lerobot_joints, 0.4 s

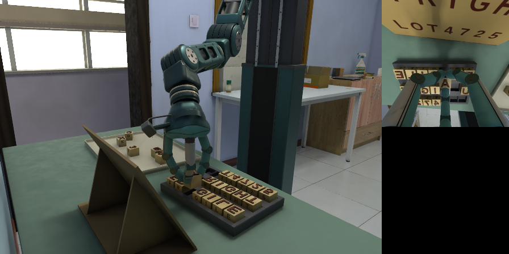R joints -17 32 54 30 -56 131, 567 200 70, 0 1 -100, -56 -83 -1, 21, tips 0 -9 152, 8 5 152, -32 19 154. Torso joints 770. Base. Camera 960 600 332, -69 -68 -27, -70 71 1
{"j1.pos": -17.1, "j2.pos": 32.1, "j3.pos": 53.7, "j4.pos": 29.8, "j5.pos": -56.2, "j6.pos": 131.2, "grip.pos": 14, "thumb_x.pos": 0.0, "thumb_y.pos": -9.2, "thumb_z.pos": 151.8, "index_x.pos": 8.2, "index_y.pos": 4.7, "index_z.pos": 151.8, "middle_x.pos": -32.4, "middle_y.pos": 18.7, "middle_z.pos": 153.6, "t1.pos": 770.1, "forward.pos": 0.0, "left.pos": 0.0, "turn_left.pos": 0.0}

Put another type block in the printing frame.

{"j1.pos": -16.7, "j2.pos": 33.0, "j3.pos": 47.7, "j4.pos": 33.0, "j5.pos": -52.1, "j6.pos": 126.6, "grip.pos": 4, "thumb_x.pos": 0.0, "thumb_y.pos": -5.8, "thumb_z.pos": 150.0, "index_x.pos": 3.9, "index_y.pos": 2.1, "index_z.pos": 149.3, "middle_x.pos": -18.5, "middle_y.pos": 10.7, "middle_z.pos": 149.5, "t1.pos": 770.2, "forward.pos": 0.1, "left.pos": 0.0, "turn_left.pos": 0.0}
